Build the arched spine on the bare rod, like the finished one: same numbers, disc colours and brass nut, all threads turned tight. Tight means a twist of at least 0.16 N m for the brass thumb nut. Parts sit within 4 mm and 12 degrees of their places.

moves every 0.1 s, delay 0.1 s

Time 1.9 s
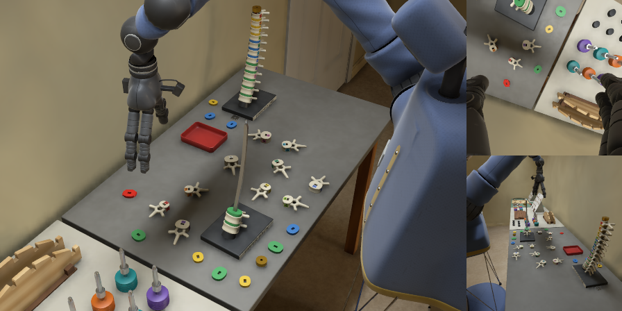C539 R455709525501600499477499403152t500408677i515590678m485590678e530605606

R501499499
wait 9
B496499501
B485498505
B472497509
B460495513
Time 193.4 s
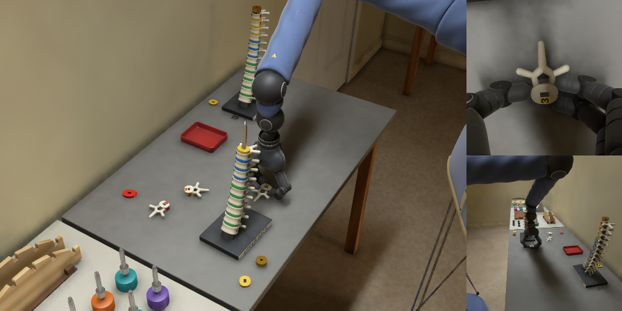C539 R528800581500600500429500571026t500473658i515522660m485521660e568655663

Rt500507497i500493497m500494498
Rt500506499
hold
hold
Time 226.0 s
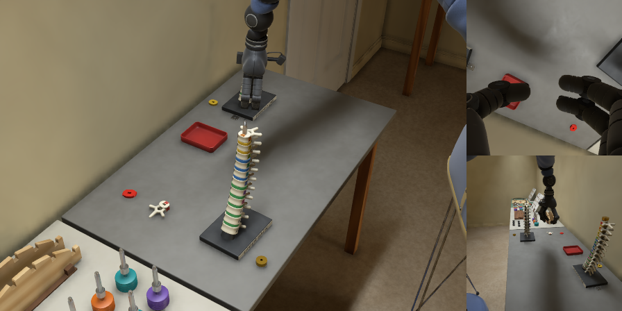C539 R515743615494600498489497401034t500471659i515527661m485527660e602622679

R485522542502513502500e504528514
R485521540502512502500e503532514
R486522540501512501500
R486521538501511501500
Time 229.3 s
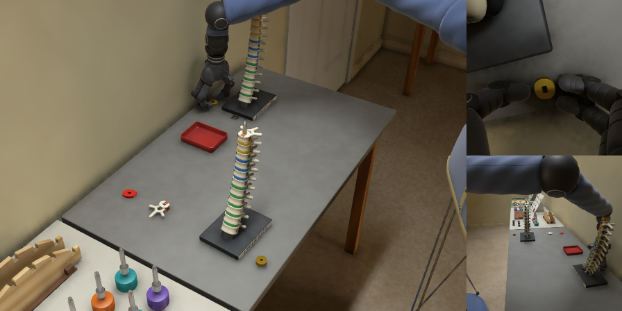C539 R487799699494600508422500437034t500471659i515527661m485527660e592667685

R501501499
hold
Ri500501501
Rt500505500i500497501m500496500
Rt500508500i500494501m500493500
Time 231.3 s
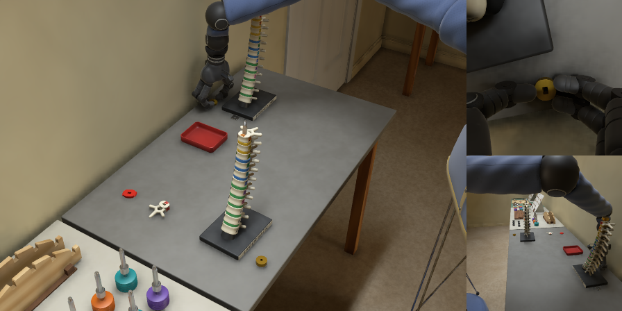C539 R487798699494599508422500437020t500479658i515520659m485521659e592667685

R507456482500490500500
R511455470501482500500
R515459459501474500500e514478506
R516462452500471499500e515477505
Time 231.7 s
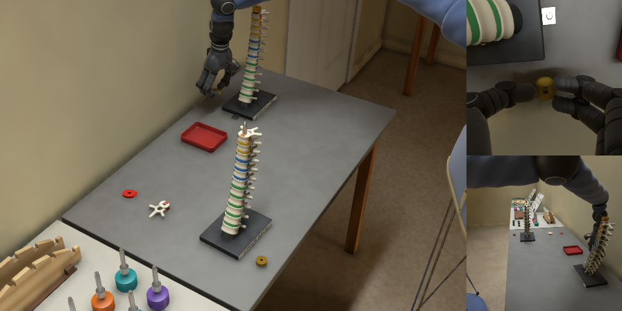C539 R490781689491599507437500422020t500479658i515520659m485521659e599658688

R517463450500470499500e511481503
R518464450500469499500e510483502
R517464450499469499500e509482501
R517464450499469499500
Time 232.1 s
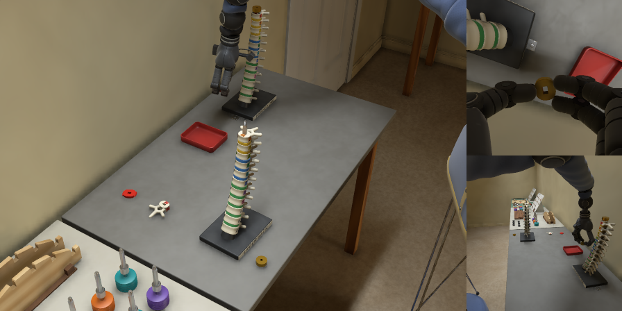C539 R497765668489599504479501402020t500479658i515520659m485521659e607648691

R518463450500469499500
R517464450500470499500
R517464449500470499500e499483495
R517463449500469499500e498479493
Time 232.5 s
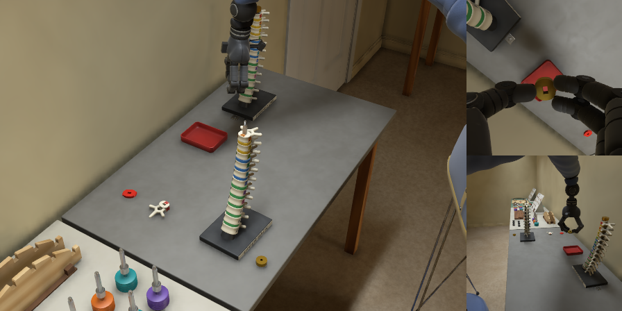C539 R504749646488599499525502403020t500479658i515520659m485521659e610641691

R517463450499469499500e496479491
R517464450499469498500
R517463449500469499500
R516463449500469499500
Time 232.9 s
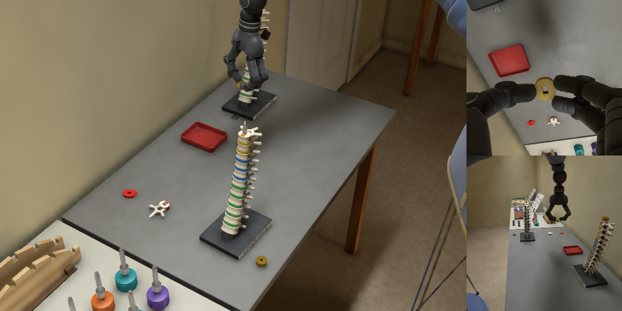C539 R511734624491599494566502425020t500479658i515520659m485521659e609631687

R516464449500469499500e490477485
R515465449499470499500e489475483
R514467449499470499500e488474480
R511471449499470499500e487464472
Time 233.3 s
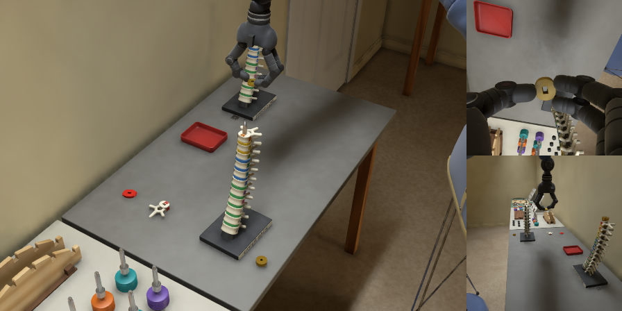C539 R517718602494599491593502463020t500479658i515520659m485521659e605620681

R508474450500471499500e486465471
R505477449500472499500e481474471
R502482450499473499500e478481471
R498487451499475500500e476484469
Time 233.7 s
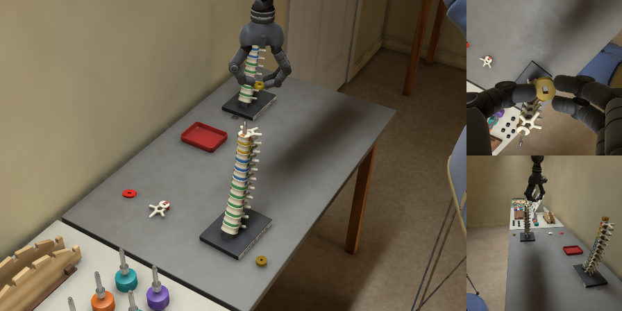C539 R520708580499599490600501506020t500479658i515520659m485521659e598605668

R495490453499476500500e475487468
R493494454499477500500e474490467
R491496455499478500500e474491466
R491498455500478500500
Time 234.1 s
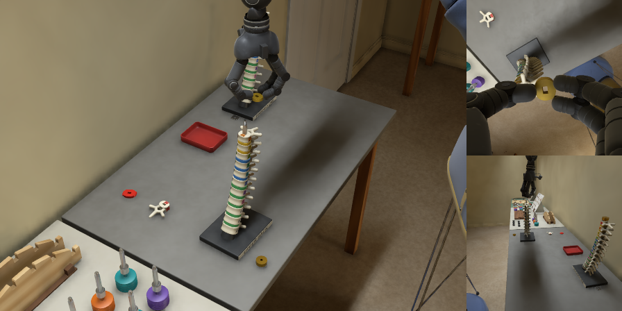C539 R517705560504599490591501541020t500479658i515520659m485521659e587597653

R490498457500479500500
R493499468499485500500
R497498480499491501500
R499498490499495501500
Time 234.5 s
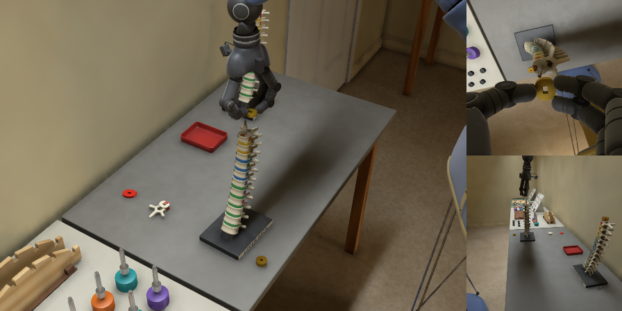C539 R512705544507599491577501564020t500479658i515520659m485521659e576594637

R500498495500497500500
R500499497500499500500
R501499497
Rt500506498i500496499m500496499
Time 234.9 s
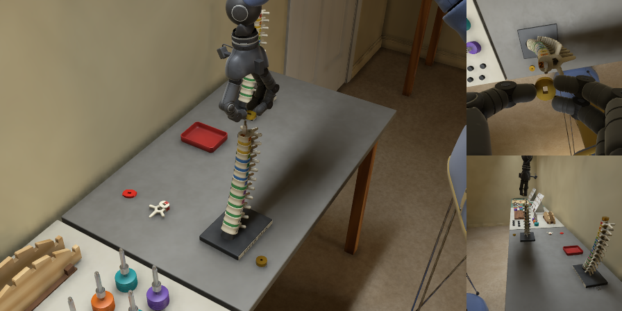C539 R512705543507599491574501567020t500479658i515520659m485521659e575593635

hold
hold
R499499501502500502500
R498499502503500504500
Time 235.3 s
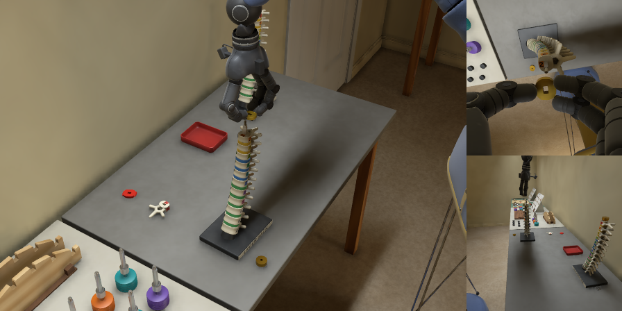C539 R512705543506599491574502567019t500479658i515521660m485521660e575593635

R497501503504499505500i500495497m500495498
R497504504504499504500
R497505503e499499497
R498505502501500501500
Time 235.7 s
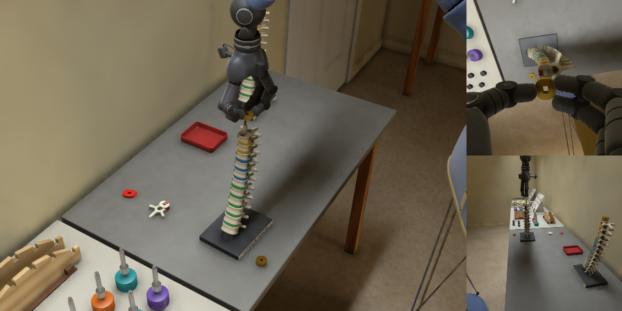C539 R510706545501600496573502568019t500479658i515521660m485521660e575592633

R500504500501500501500
R501505499
R502504498
R502503498
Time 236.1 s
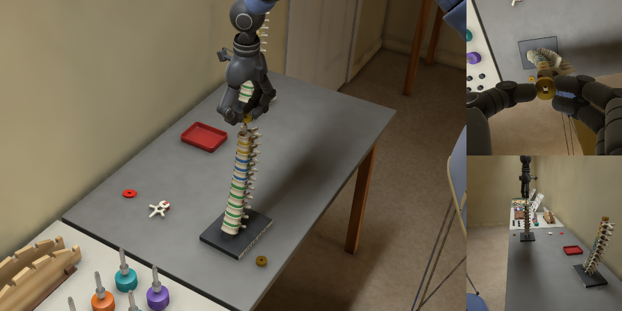C539 R510709545500600497573502568019t500479658i515520659m485521660e575592632

R501502499
R501502499500500501500
R501501499
hold
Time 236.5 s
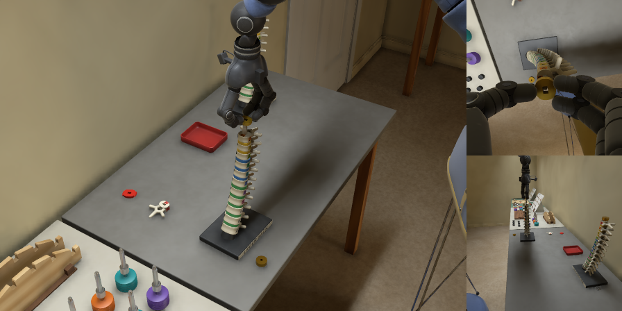C539 R510711545499600497573503568019t500479658i515520659m485521660e574593633

hold
hold
R501502499499500500500
R501506499
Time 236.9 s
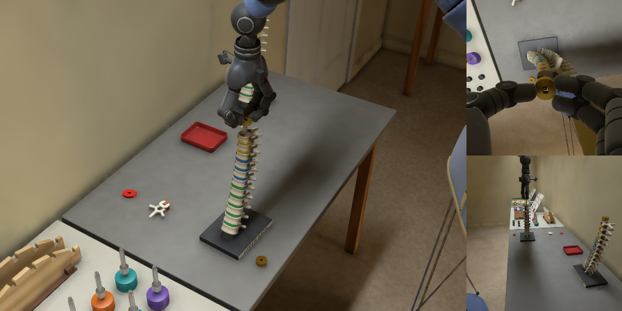C539 R510711545499600497573503568019t500479658i515520659m485521660e574593633

R501509499499500501500
R501511498499500501500
R501510498499500501500
R501509499499500501500
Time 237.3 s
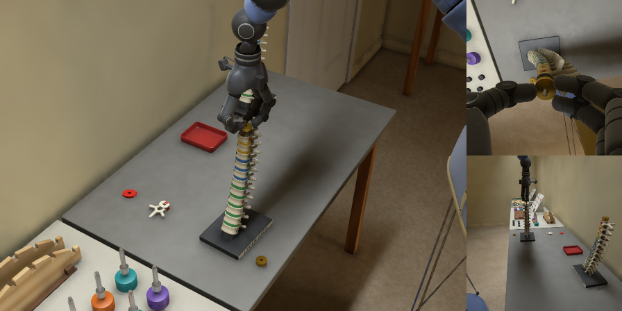C539 R510716545498600495573505568019t500479658i515520659m485521660e573596635

R501507499499500501500
R501505499499500501500t500504498i500496499m500496499
Rt500501499i500499499m500499499
Rt500499500i500501500m500501500
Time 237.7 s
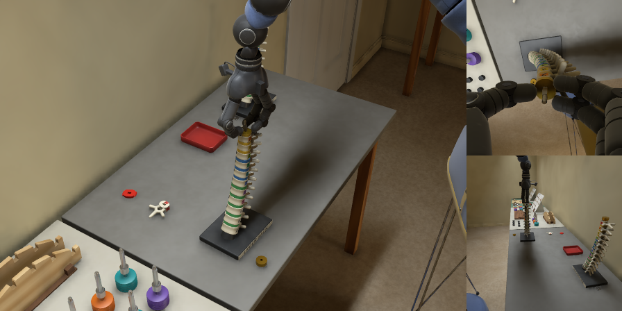C539 R510719545497600493573507568019t500479658i515520660m485521660e572599637

Rt500498500i500502500m500502500
Rt500496500i500504500m500504500
Rt500495500i500504500m500504500
R501499499
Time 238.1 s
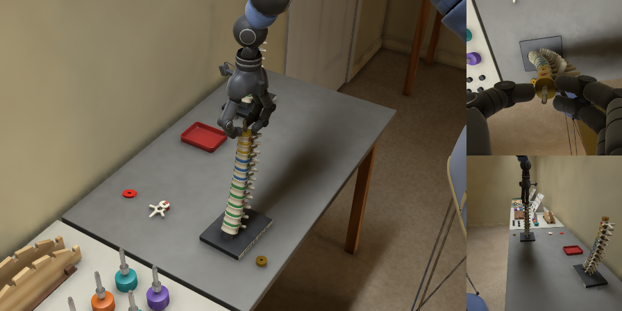C539 R510719545497600493573507568024t500476658i515523660m485524660e572599637

Rt500497500
hold
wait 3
R501491499t500499500i500502500m500501500
R501482500
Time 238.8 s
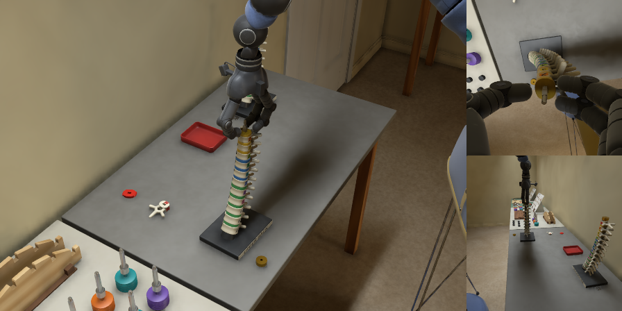C539 R510719545497600493573507568030t500473658i515525660m485526660e572599637

R499473503500498500500e511487501
R495472507500495500500t500497500i500503500m500503500
R483495514501488500500
R470524522502481500500
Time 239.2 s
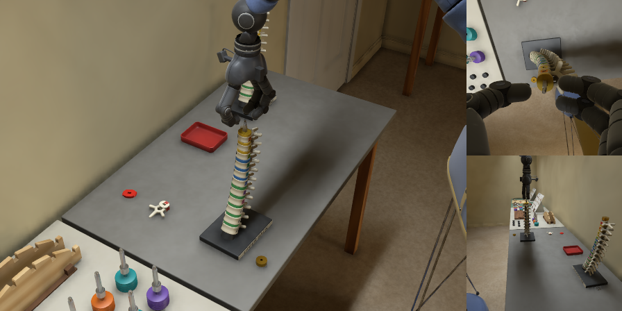C539 R508709547497600493571507570033t500472658i515527660m485527660e577594637

R464539525502478499500
R465540525501478500500e482519495
R467539524501478501500
R469538523502478501500e479530499
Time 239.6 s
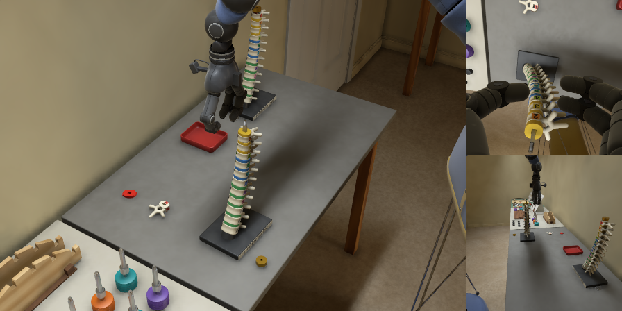C539 R494723558501600494546505589037t500470658i515529660m485529660e570600635

R469538520502479501500e476537500
R469540517501479501500e476541500
R471540511501479502500e477539496
R473540507502480502500e477541494
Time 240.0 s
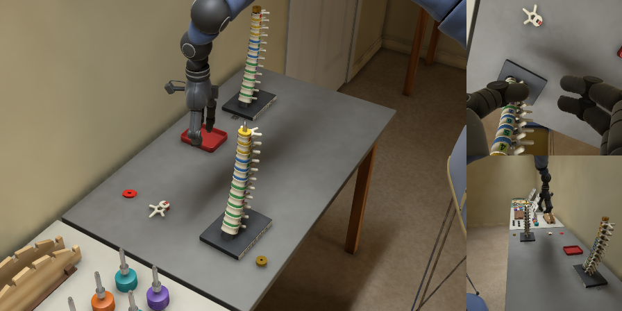C539 R480741568502600496514504599037t500470658i515529660m485529660e561614635

R475539503502481502500e477537489
R477539499502481502500
R479538494501482502500
R482537491501483502500
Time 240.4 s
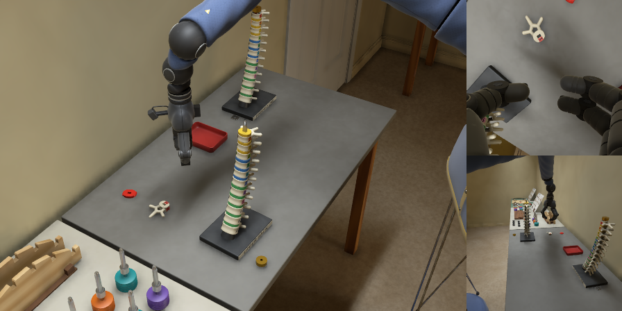C539 R468759570502600498484502599037t500470658i515529660m485529660e551628629

R483537489501484502500
R483536487501484501500
R484536486501484501500
R485534487500485502500
